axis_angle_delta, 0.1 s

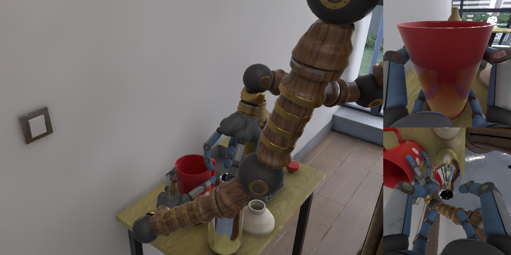R 352 278 315, -8 35 -93, -84 49 25, 84, tips 0 -52 179, 52 0 179, 0 52 179, -52 0 179. L 535 300 111, 51 -84 -18, -54 -48 69, 165, tips 0 93 180, 90 -5 180, 6 -91 180, -88 6 180. Base. Camera -392 788 981, 77 -40 -50, -47 -88 -1

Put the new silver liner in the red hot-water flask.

right position: 0.0 -0.2 -2.3; rotation: -0.18 -0.87 -0.45 0.1; gripper: 8.4; thumb: 0.0 -0.1 0.0; index: 0.1 0.0 0.0; middle: 0.0 0.0 0.0; ring: 0.0 0.0 0.0
left position: 0.0 0.1 -0.1; rotation: -0.94 -0.31 0.16 0.5; gripper: 15.0; thumb: 0.4 -3.3 0.1; index: -5.2 3.2 -0.8; middle: -3.3 5.3 -0.7; ring: 4.9 -3.3 -0.8
base: 0.0 0.0 0.0
